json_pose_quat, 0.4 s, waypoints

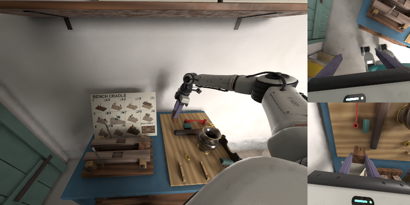R 509 -460 135, 12 16 -98, -82 58 -1, 43. L 300 230 348, 0 0 -100, 0 -100 0, 128. Base. Head -33 35. Camera 144 -48 603, 69 -45 -58, -54 -84 0
{"right": {"position": [0.509, -0.460, 0.135], "rotation": [0.093, -0.458, 0.883, 0.045], "gripper": 0.043}, "left": {"position": [0.300, 0.230, 0.348], "rotation": [0.000, 1.000, 0.001, 0.000], "gripper": 0.128}, "base": [0.000, 0.000, 0.000], "head": [-0.576, 0.615]}

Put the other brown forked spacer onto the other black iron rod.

{"right": {"position": [0.494, -0.394, 0.148], "rotation": [0.077, -0.664, 0.741, 0.068], "gripper": 0.033}}
